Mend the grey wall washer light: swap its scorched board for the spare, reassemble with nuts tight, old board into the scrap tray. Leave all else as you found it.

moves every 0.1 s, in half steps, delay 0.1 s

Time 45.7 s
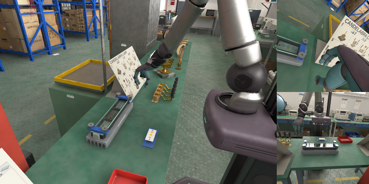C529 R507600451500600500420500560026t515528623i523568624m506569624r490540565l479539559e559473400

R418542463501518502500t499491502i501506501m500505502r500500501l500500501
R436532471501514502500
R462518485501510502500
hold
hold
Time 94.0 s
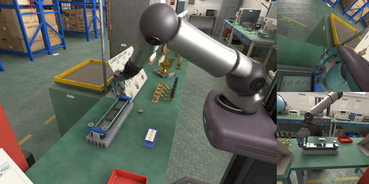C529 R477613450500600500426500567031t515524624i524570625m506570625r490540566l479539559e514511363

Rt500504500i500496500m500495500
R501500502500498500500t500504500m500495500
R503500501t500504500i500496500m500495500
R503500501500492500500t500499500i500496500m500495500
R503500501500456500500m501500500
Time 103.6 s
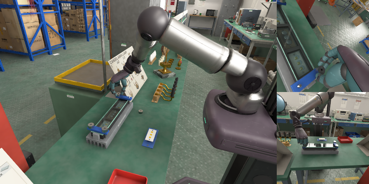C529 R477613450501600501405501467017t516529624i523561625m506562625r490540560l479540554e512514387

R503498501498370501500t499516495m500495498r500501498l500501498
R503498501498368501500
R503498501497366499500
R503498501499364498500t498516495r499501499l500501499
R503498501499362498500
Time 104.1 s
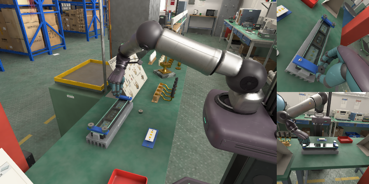C529 R477613450500600501473500404018t516530624i524562625m507563625r490541558l479541552e512525402

R503498501500362500500
R500498500500362500500m499493497r500501499
R500498500500362500500
R499498498499362498500
R501498497501362497500
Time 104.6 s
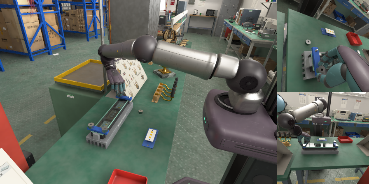C529 R477613450499600500567501426017t514530624i524562625m506563625r490542556l478541551e509537403

R501498497501362497500
R501498497502362499500
R501498497501362497500e489488355
R501498497501360497500e499496341
R503498496501360497500e509508335
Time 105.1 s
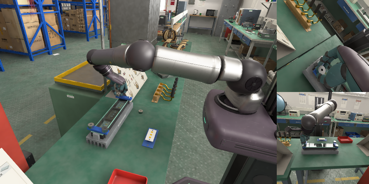C529 R477613450499600499599501517017t515530624i524561625m506563625r490542556l478541551e505538381

R503498496502360499500
R503498498503362501500
R503498498503362501500
R504498500503362501500
R504498500504368500500
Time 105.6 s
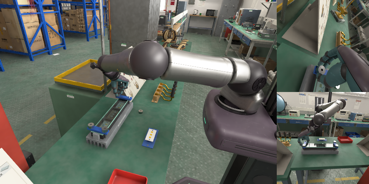C529 R477613450500600498537502593017t515530624i524562625m506563625r490542556l478541551e509532353

R504498500504406500500
R504498500504450500500
R504498500
hold
hold
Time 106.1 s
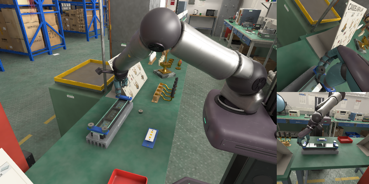C529 R477613450501600500487500599017t515530624i524562625m506563625r490542556l478541551e514513356

hold
Rt500508498i499496499m500496499
Rt499500500i500499500m500499500
R505496502t500498500i500502500m500502500
R504496503500510500500t500496500i500504500m500504500
R504496503498546501500t500492500i500510500m500509500r500499502l500499501
R500498500500588500500t500491500i500511499r500499504l500499504
R499498498500620500500t500495500i500507500l500499503
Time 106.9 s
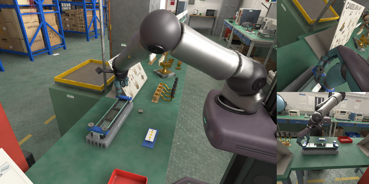C529 R477613450501600499495501600027t515525624i524567626m506568625r490542557l478541551e514516354

R499498498502634499500i500502500m501502500r500499506l501499506
R503498501502638499500
R505498502502638499500r500499505
R505498502500636500500r500500502l500500502
R504498503499634498500r500500502
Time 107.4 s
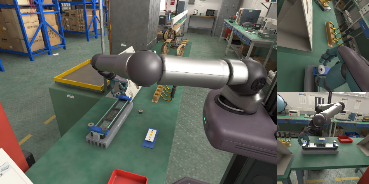C529 R477613450499600500577501564038t515520624i524573625m507573625r490540564l479540558e506540359

R504498503497634499500
R504498503497634499500
R506498503498634501500
R506496503498634501500e523484633
R504494503496636502500e532462615
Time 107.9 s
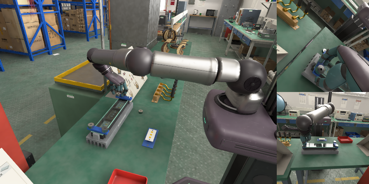C529 R477613450500600501596500471038t515520624i524573625m507573625r490540566l479540559e505544389

R501494502497640504500
R501494502497640504500e527444556
R502496499498642501500
R502496499498640501500
R499498498499640503500
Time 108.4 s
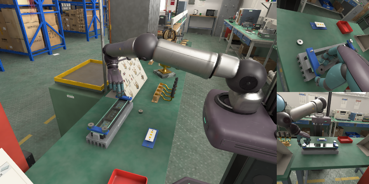C529 R477613450500600501526501403038t515520624i524573625m507573625r490540566l479540559e510535405

R500496500499638503500
R502496499499638503500
R503498501499634503500
R502498499501630502500
R502498499500628500500
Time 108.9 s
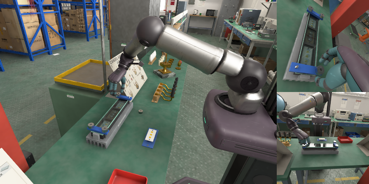C529 R477613450500600500431500428038t515520624i524573625m507573625r490540566l479540559e512520398

R503498498500626500500
R504500500502626499500e505464401
R504500500502628499500
R503500501502630499500
R503500501503626501500e513482399
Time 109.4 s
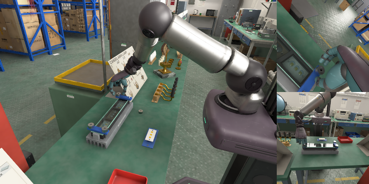C529 R477613450501600499401501514038t515520624i524573625m507573625r490540566l479540559e514510379

R503498501503590501500
R500496500505548502500
hold
R500500500502504499500
R501500502
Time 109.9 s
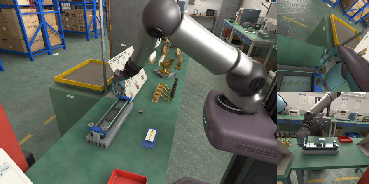C529 R477613450500600500426500567038t515520624i524573625m507573625r490540566l479540559e516507366

hold
hold
hold
Rt500504500i500495500m500495500
R503498498500498500500
Rt500504500i500495500m500495500
